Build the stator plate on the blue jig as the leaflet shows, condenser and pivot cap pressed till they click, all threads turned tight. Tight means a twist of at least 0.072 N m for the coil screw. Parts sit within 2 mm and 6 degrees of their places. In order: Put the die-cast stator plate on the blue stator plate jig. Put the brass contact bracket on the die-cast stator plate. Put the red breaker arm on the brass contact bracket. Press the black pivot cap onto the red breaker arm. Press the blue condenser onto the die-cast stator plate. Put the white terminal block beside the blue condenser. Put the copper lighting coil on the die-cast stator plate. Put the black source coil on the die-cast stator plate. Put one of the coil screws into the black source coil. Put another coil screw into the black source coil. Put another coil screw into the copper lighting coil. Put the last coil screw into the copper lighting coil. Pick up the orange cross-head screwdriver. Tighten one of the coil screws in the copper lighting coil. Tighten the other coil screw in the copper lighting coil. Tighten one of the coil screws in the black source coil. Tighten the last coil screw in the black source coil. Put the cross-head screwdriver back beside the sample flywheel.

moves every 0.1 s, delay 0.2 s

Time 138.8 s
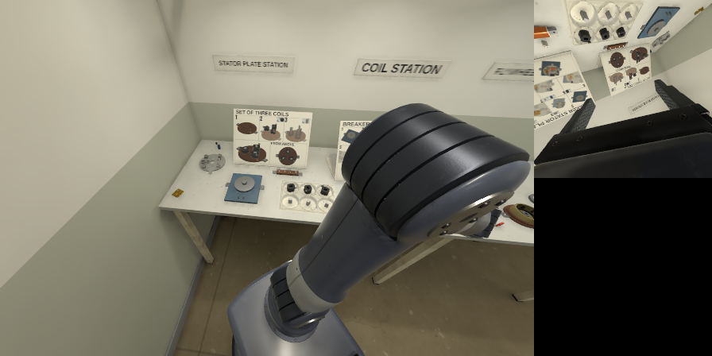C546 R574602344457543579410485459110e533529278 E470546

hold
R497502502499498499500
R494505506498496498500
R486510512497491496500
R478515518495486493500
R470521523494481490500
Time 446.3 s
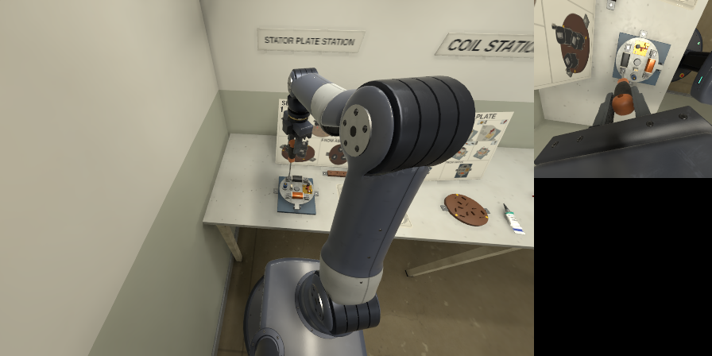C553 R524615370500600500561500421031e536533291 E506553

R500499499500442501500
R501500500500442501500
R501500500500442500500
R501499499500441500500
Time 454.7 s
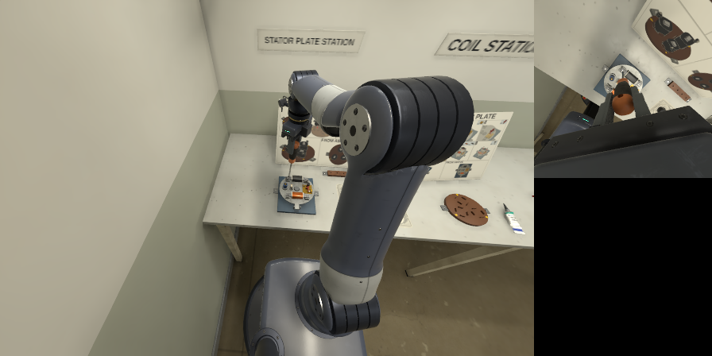C553 R525616371500600500584500555031e536533291 E506553

R501502500500559499500
R501502500500559499500
R501502499500560499500
R501502499500559499500
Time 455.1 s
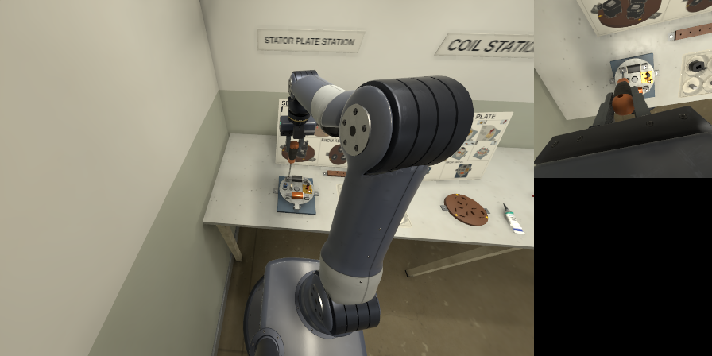C553 R525616371500600500598500480031e536533291 E506553

R501502499500558499500
R501502499500559499500
R500502500500559499500
R501502500500560499500
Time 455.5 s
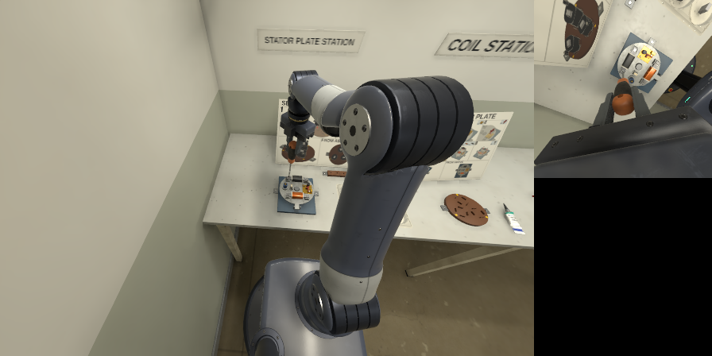C553 R524616371500600500549500413031e536533291 E506553

R501502500500556499500
R501499499500535499500
R501496499500510500500
R501495499500478500500
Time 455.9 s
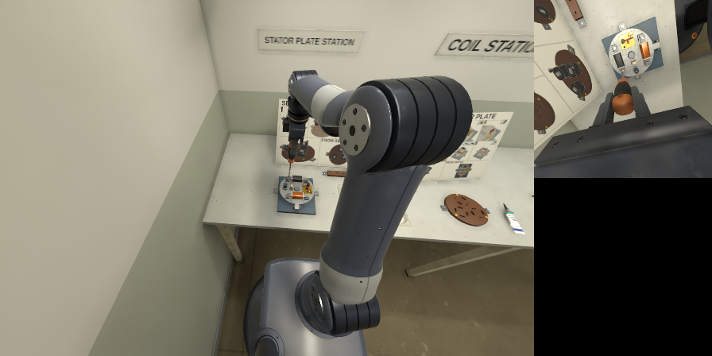C553 R524616371500600500478500403031e536533291 E506553

R501497499500454500500
R500499499500444500500
R500499499500442501500
R501499499500441501500
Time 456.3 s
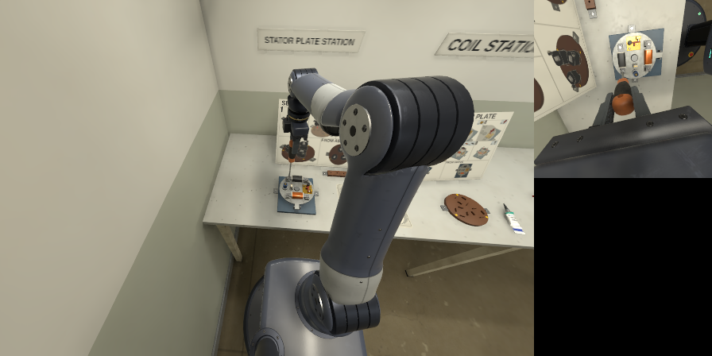C553 R524616371501600500531499405031e536533291 E506553

R501499499500442501500
R501499499500442500500
R501499499501441500500
R501499499500441501500
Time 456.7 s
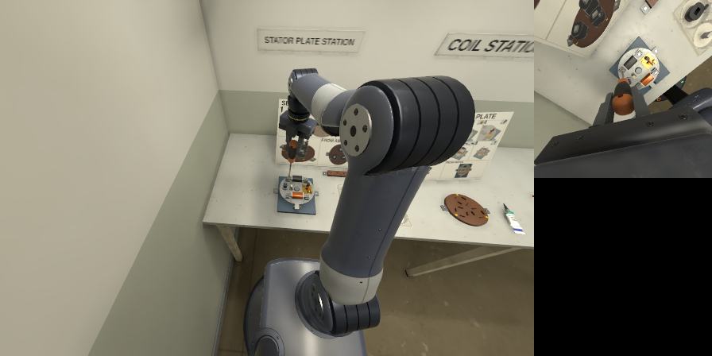C553 R525615371501600500593499463031e536533291 E506553

R501499499500442501500
R501500500500441500500
R501499500500442500500
R501499500500441501500
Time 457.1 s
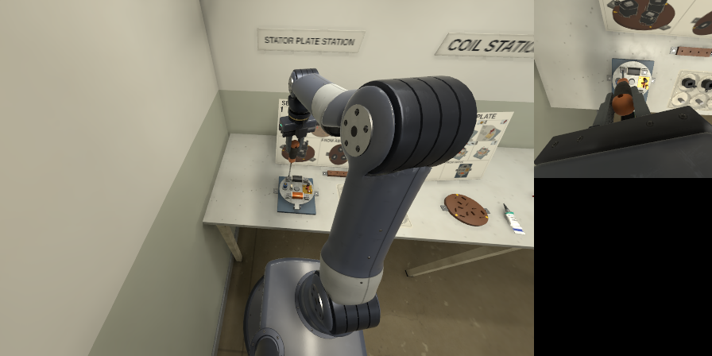C553 R525615371500600500588500548031e536533291 E506553

R501499499500441501500
R501500499501442500500
R500499499501441500500
R500499500500442501500
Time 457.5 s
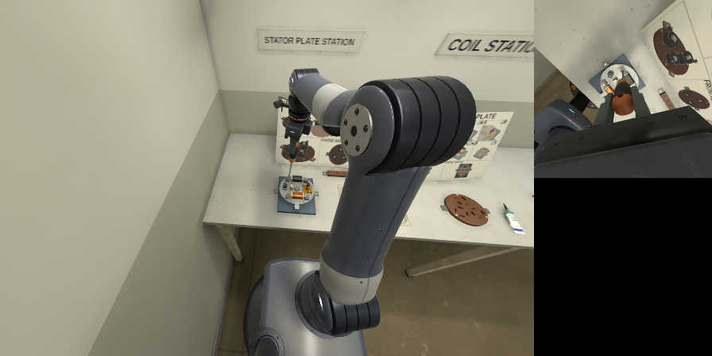C553 R525616371500600500519500598031e536533291 E506553

R501499500500442501500
R501500500500442500500
R500499499501442500500
R500499499500442501500
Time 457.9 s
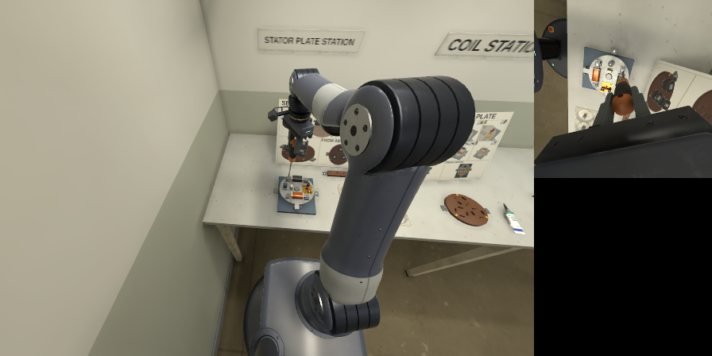C553 R525616371500600500429500571031e536533291 E506553

R501500499500445501500
R501503499500466500500
R501505499500491500500
R500504499500521500500
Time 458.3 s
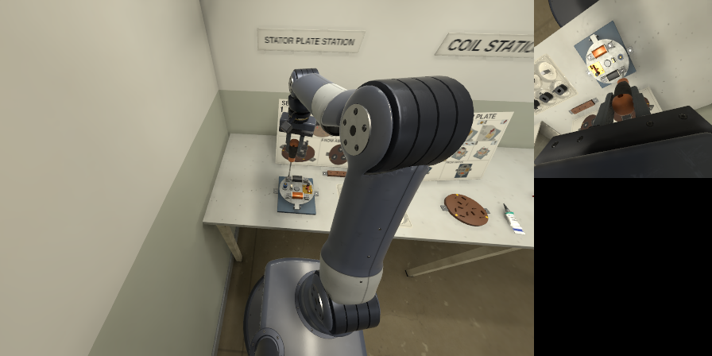C553 R525616371500600499401500516031e536533291 E506553

R501502499500545500500
R501502499500556500500
R501502499500558500500
R500502500500559499500
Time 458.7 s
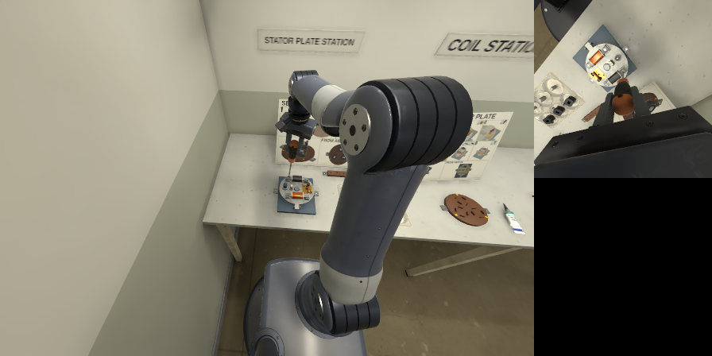C553 R525617371499600500423500563031e536533291 E506553

R500502500500557499500
R501502499500558500500
R501502499501557500500
R501502499500559500500
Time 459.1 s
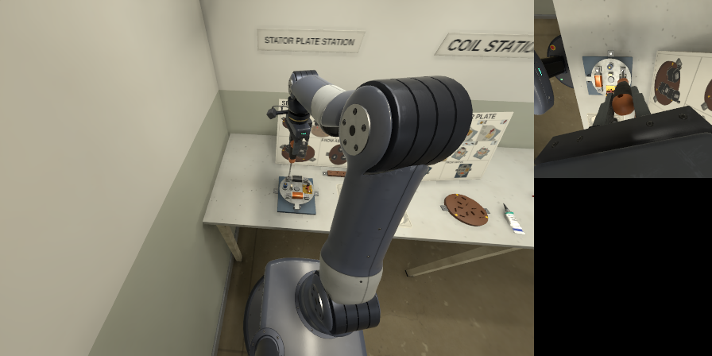C553 R525617371500600500497500600031e536533291 E506553

R501502500500558499500
R501502500500557499500
R501502499500559499500
R501502499501558499500
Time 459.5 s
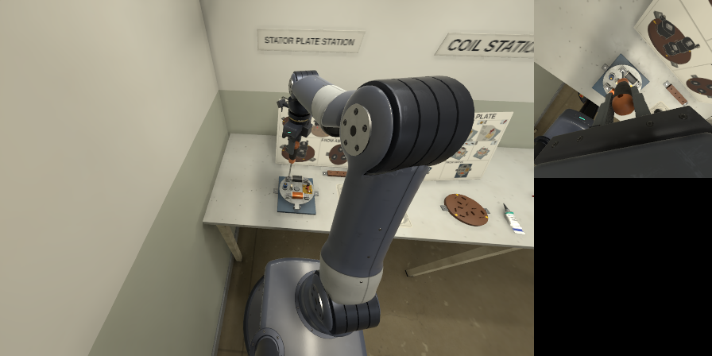C553 R525617371500600500574500568031e536533291 E506553

R501502499501558499500
R501502500500557499500
R501502500500557499500
R501502500500559499500
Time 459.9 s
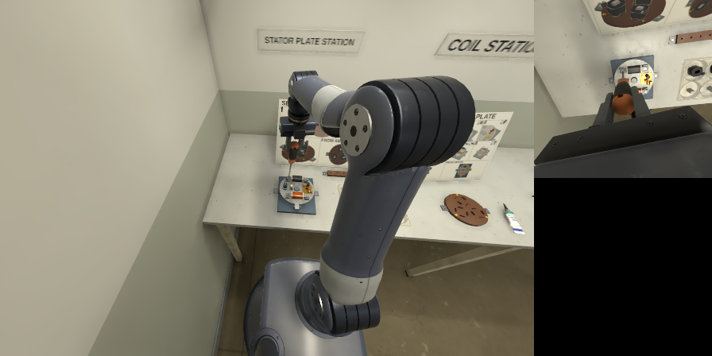C553 R525617371500600500599500490031e536533291 E506553

R501502499500558499500
R501502499500559499500
R501502499500557499500
R500502500500558499500
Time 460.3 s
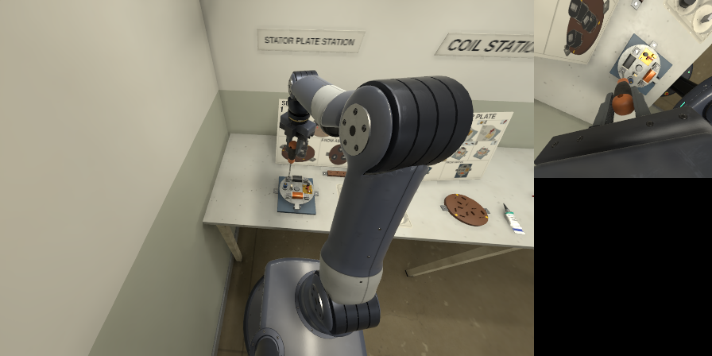C553 R524617371500600500548500412031e536533291 E506553

R500502500500555499500
R501502499500542499500
R501502499500525500500
R501502499500512500500
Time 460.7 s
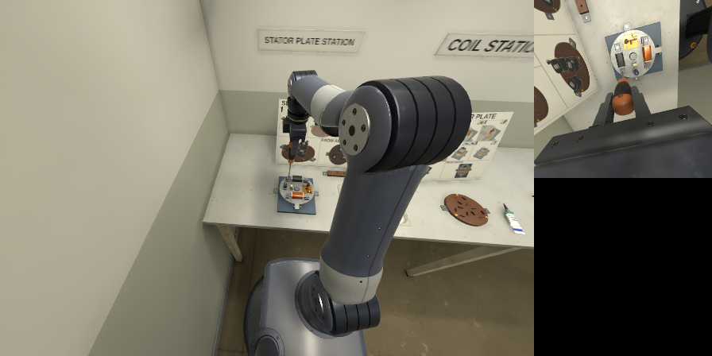C553 R524617371500600500485500401031e536533291 E506553

hold
hold
R501499499
R501496499500496500500
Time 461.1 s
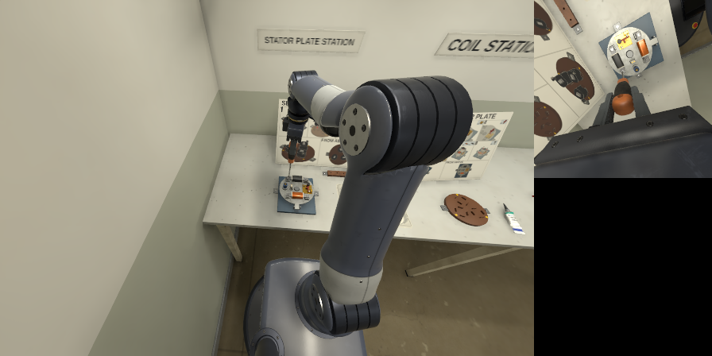C553 R524617371500600500476500403031e536533291 E506553

R501495499500476500500
R501497499500454500500
R500499499500444500500
R500499499500443501500
R501499499500442501500
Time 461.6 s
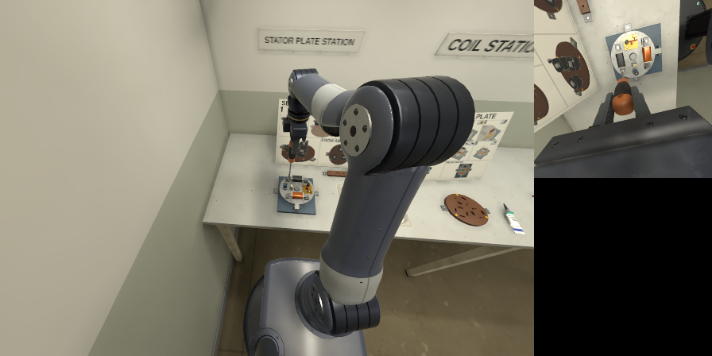C553 R525616370501600500522500402031e536533291 E506553

R502499499500441501500
R501499499500441500500
R501499500500442500500
R501499500500441501500
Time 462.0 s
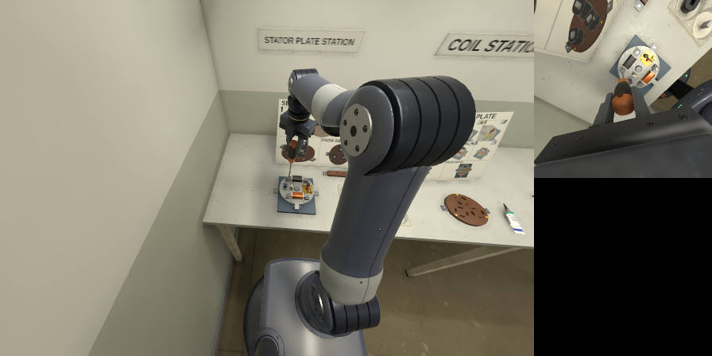C553 R525616370500600500588500453031e536533291 E506553

R501500499500441501500
R501499499501442500500
R501499499501442500500
R500499500500442501500
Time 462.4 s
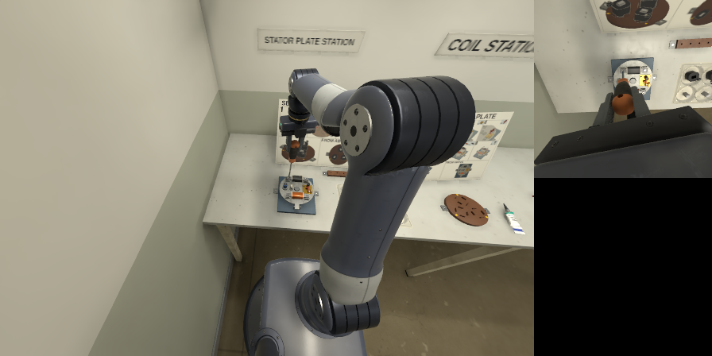C553 R525616371500600500588500548031e536533291 E506553

R501500500500441501500
R501499500500442500500
R501499499500441500500
R500499499500442500500
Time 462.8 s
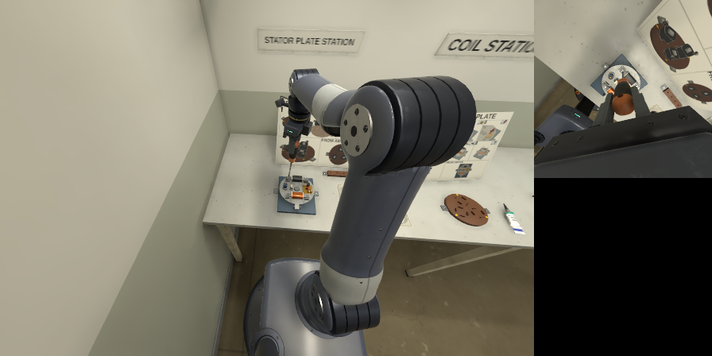C553 R525616371500600500530500595031e536533291 E506553

R500499499501443501500
R500499500501442501500
R501499500500441500500
R501500499500441500500
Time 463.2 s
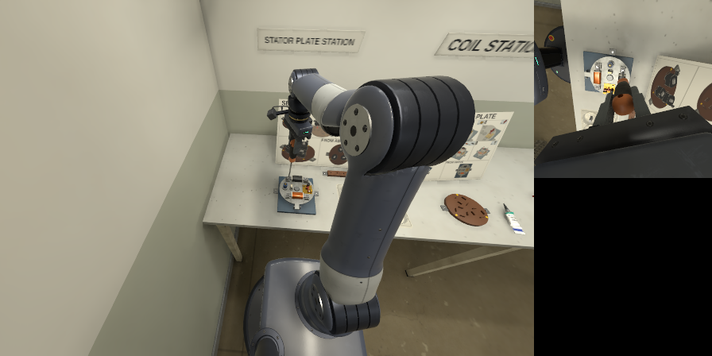C553 R525616371499600500446500584031e536533291 E506553

R500500499500446501500
R500502499500466501500
R501505499500492500500
R501504499500523500500
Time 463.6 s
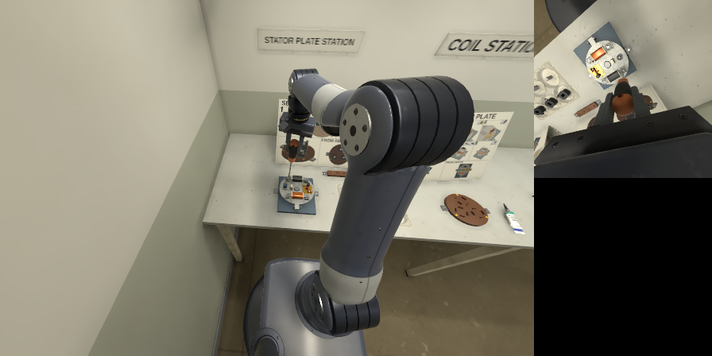C553 R524616371500600500402500519031e536533291 E506553

R501502499500547500500
R501502499500557500500
R501502499500560500500
R501502500500560500500
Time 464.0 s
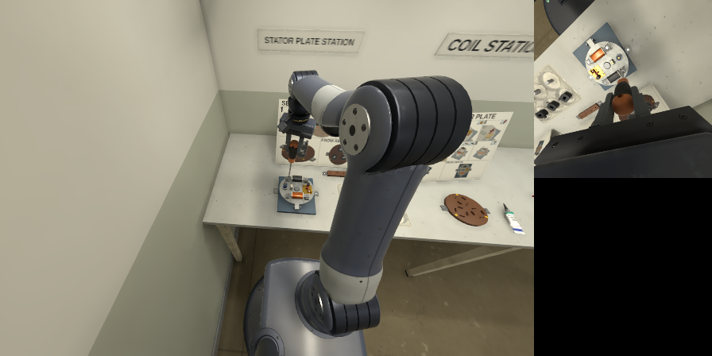C553 R525617371500600500418500557031e536533291 E506553

R500502500500560500500
R500502499500560499500
R500502499501559499500
R501502499501560500500
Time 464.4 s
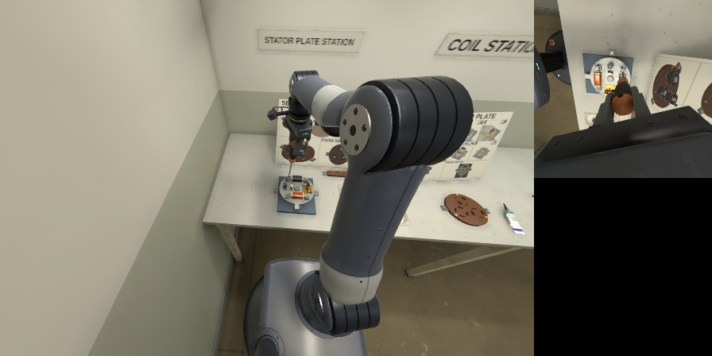C553 R525617371500600500491500600031e536533291 E506553

R501502500500560500500
R501502500500560500500
R501502500500560499500
R501502499501560499500
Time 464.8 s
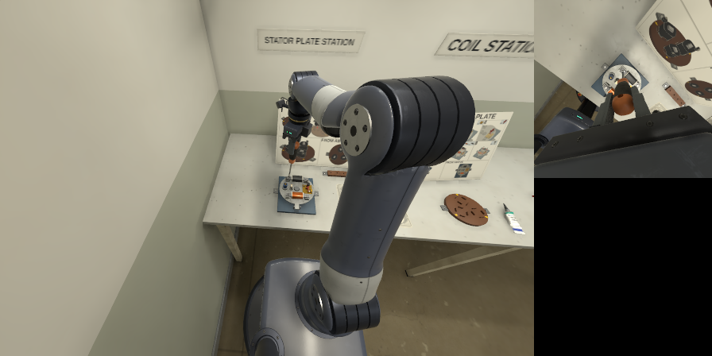C553 R525617371500600500579500562031e536533291 E506553

R501502499501560499500
R501502500500552499500
R501502500500543499500
R501502500500532499500
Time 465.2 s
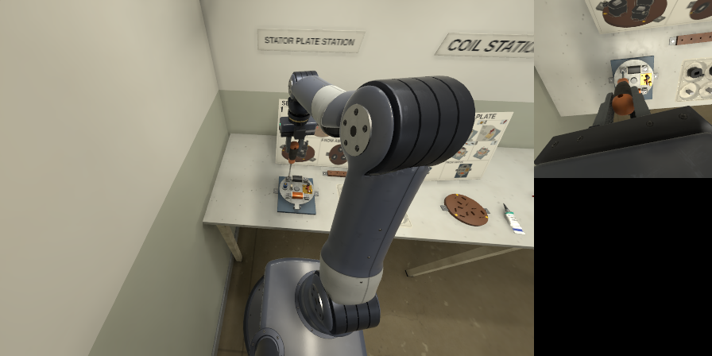C553 R525617371500600500600500492031e536533291 E506553

R501502499501522500500
R501502499501512500500
hold
hold
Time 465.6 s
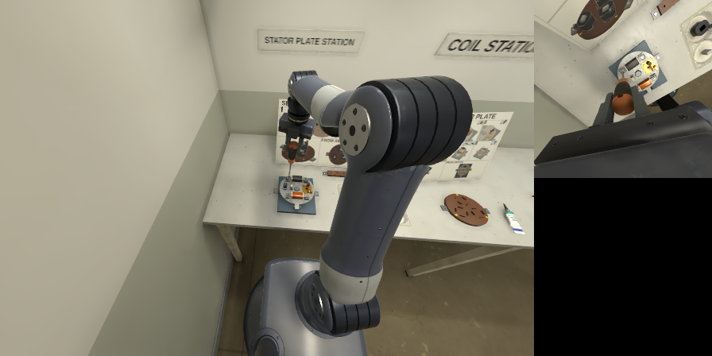C553 R524617370500600500590500456031e536533291 E506553

R501502500500497500500
R501502500500492500500
R501501500500493500500
R501499499
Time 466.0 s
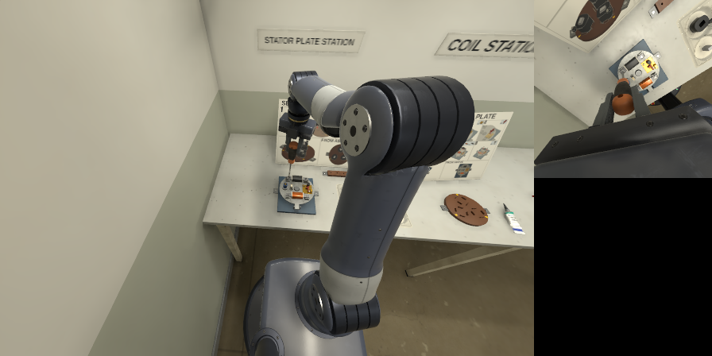C553 R524617371500600500591500458031e536533291 E506553

R501497499
R501494499
R501492499
R500490500
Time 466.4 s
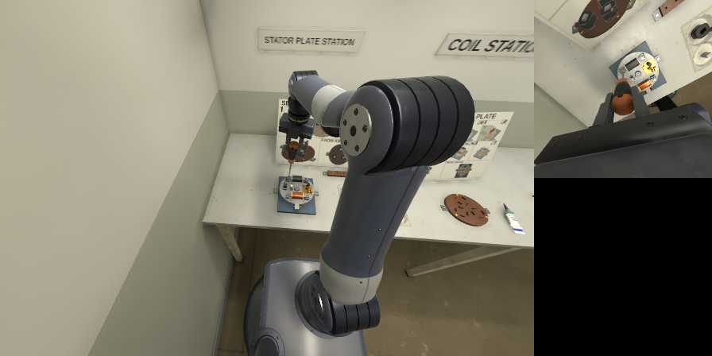C553 R525616370500600500593500463031e536533291 E506553

R500485500500499500500
R501482499
R501484499
R501488499
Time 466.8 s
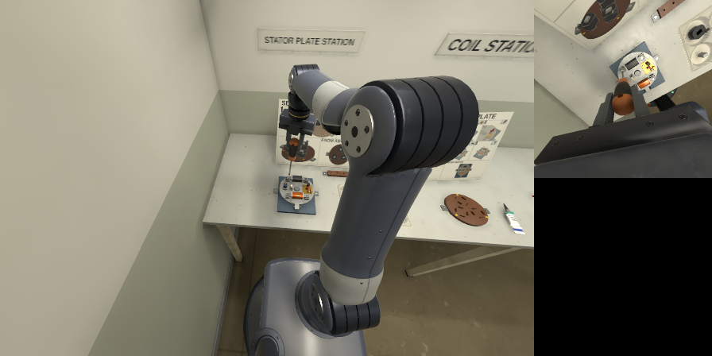C553 R525611371500600500593500463031e536532289 E506553

R500493499
hold
hold
hold
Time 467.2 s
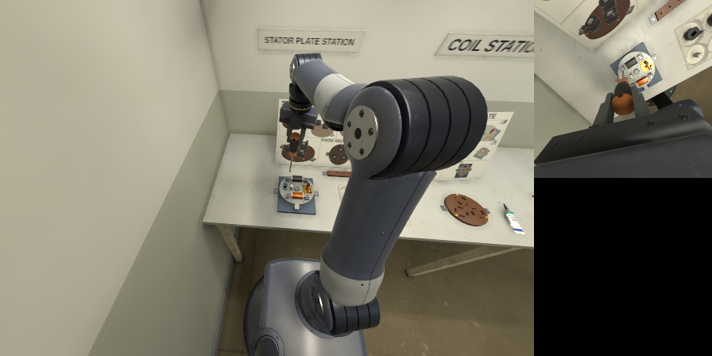C553 R524607370500600500593500463031e536532289 E506553

R501500499 B500499500
B501494500
B502488500
B502481500
B503473500
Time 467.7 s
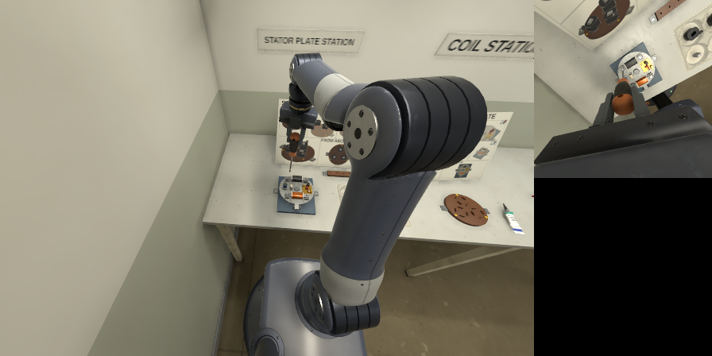C553 R525607370500600500593500463031e538532289 E506553

B504467500
B505462500
B506456500
B507450500
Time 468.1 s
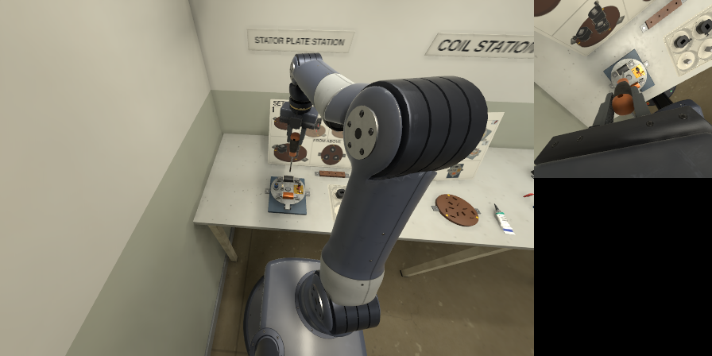C553 R525607370500600500593500463031e539532289 E506553

B507446500
B508441500
B509437500
B509434500
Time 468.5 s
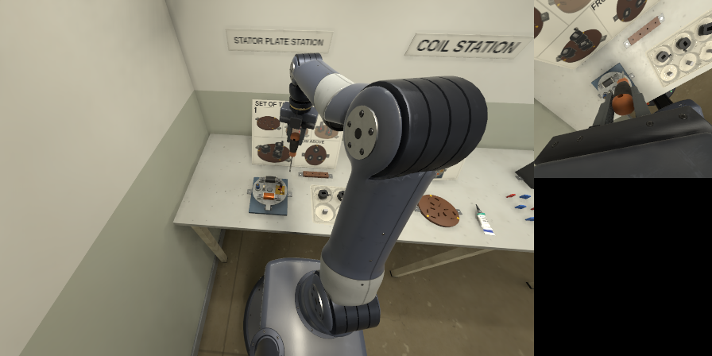C553 R525607370500600500593500463031e540532289 E506553

B509433500
B509431500
B509428500
B510427500
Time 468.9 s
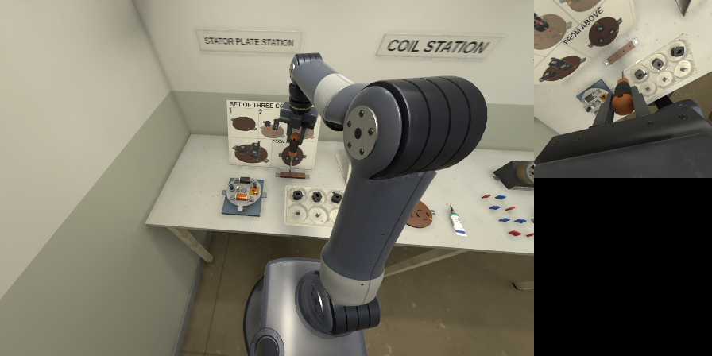C553 R525607370500600500593500463031e541532289 E506553

B510427500
B510428499
B509430499
B509432500
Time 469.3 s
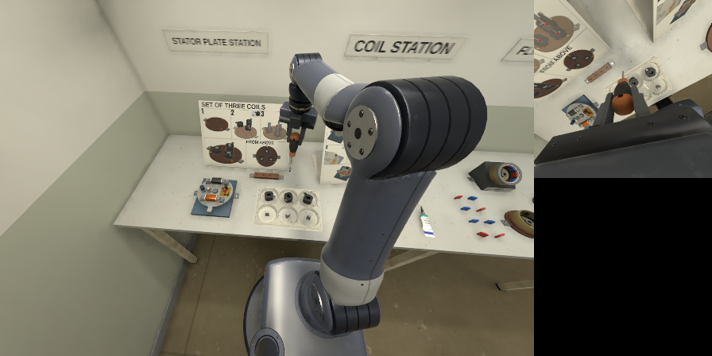C553 R524607370500600500593500463031e540532289 E506553

B509433500
B508437500
B508440500
B507446500
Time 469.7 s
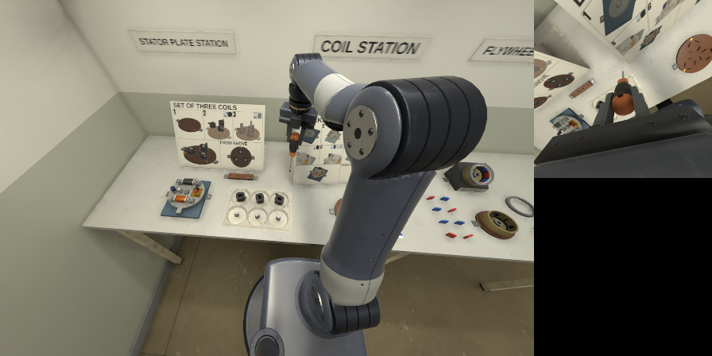C553 R525607370500600500593500463031e536532289 E506553

B507450500
B506455500
B505461500
B504466500
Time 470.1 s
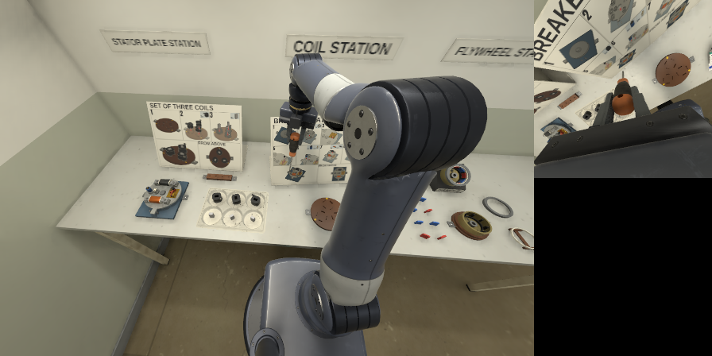C553 R524607370500600500593500463031e538532289 E506553

B504473500
B503480500
B502486500
B501493500
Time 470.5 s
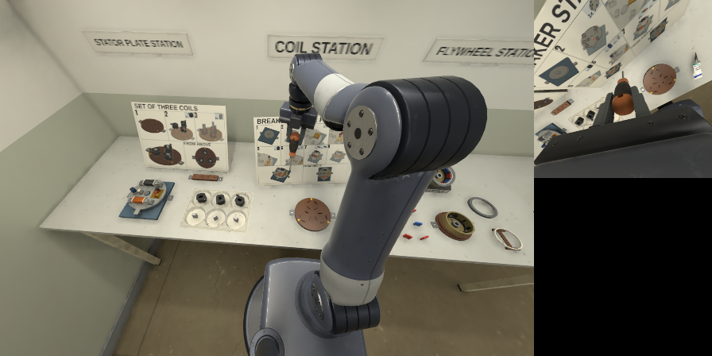C553 R524607370500600500593500463031e536532289 E506553

hold
hold
hold
hold
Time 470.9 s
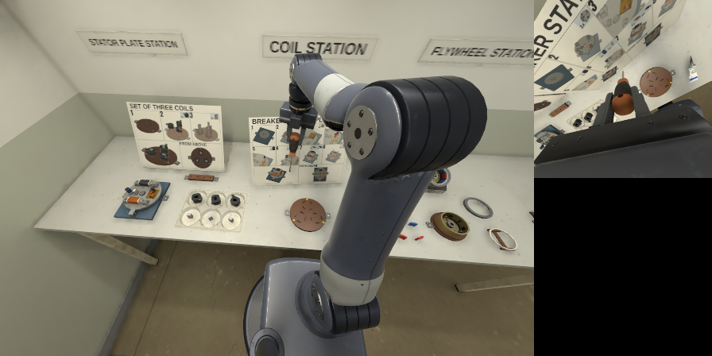C553 R525607370500600500593500463031e536532289 E506553

R507498499500497499500
R516498498500492498500
R531496497501485497500
R544495496501480496500
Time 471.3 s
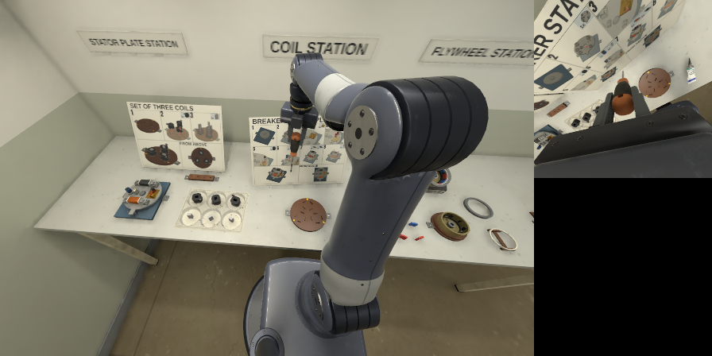C553 R528607370502600500595498469031e537532288 E506553

R554494496500475494500
R561494497499471493500
R564494500498469492500
R564496505498469492500
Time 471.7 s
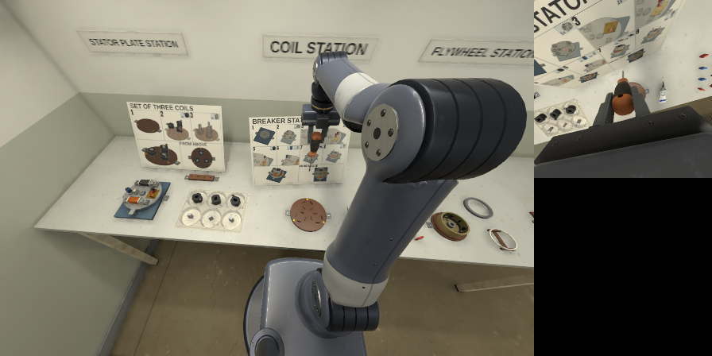C553 R549605369509600502600491504031e542530285 E506553

R563499510497470491500
R562501514496471491500
R562501517496471492500
R561501517495471492500
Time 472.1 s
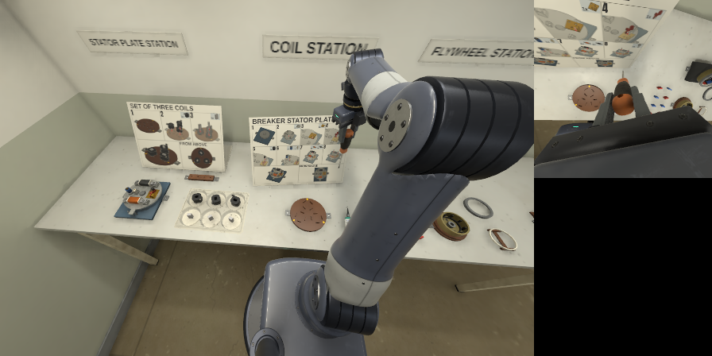C553 R576604373520598504586481548031e548532290 E506553

R562502519495472491500
R560503521495473492500
R557505524494475492500
R557506529494477492500
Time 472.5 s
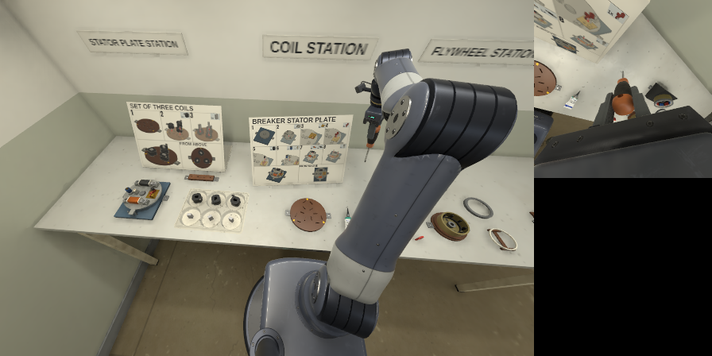C553 R602605381529596506556478580031e557538299 E506553

R554507532494479493500
R553508532494480493500
R549511530495482493500
R542513527495484494500
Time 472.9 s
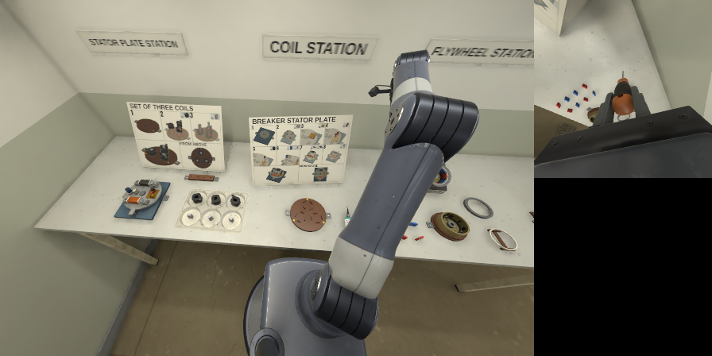C553 R626608394536593507525483595031e569552314 E506553

R531517520496488496500
R519521513498493497500
R509524506500497498500
R502526501
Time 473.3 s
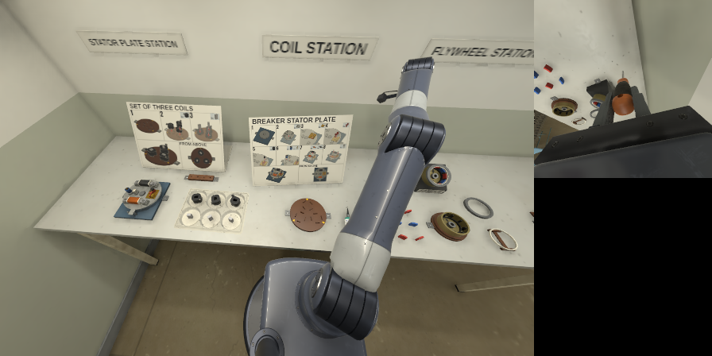C553 R640616403541591508507488599031e577568324 E506553

R499526499
R498524499
R497521500
R494518501
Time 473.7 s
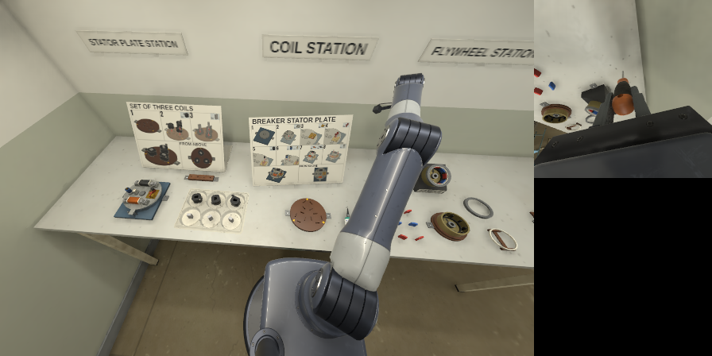C553 R641628404541591508506488599031e577569325 E506553

R488516502
R481515502500499501500
R474521503500499506500
R471527503500499511500
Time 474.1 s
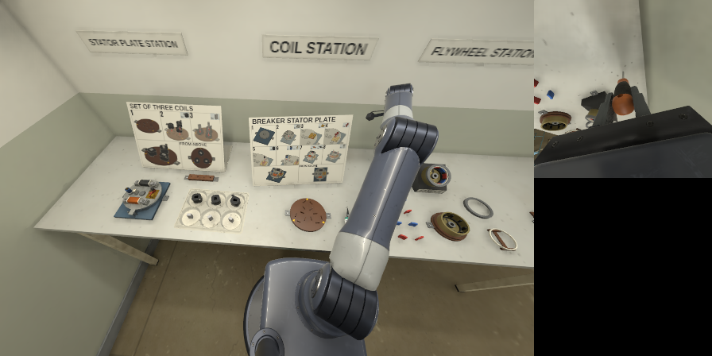C553 R637634405543590509506488599031e575568326 E506553

R472530504500498516500
R472532503501498519500
R475532503501498520500
R477533503501498519500
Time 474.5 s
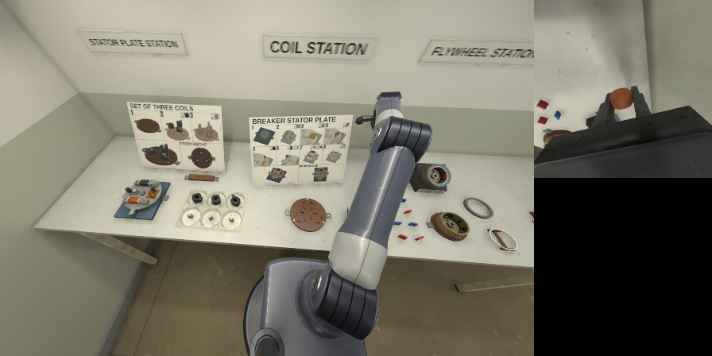C553 R625646408525596511505487599031e575570327 E506553

R481533504501499516500
R486530503501499512500
R490527502500499508500
R493522501500500504500
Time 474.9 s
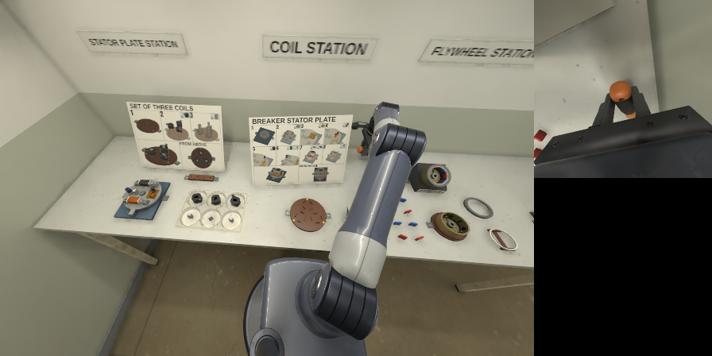C553 R617661410503599512505487599032e578578330 E506553

R495517501
R496513500
R497508500
R498504500
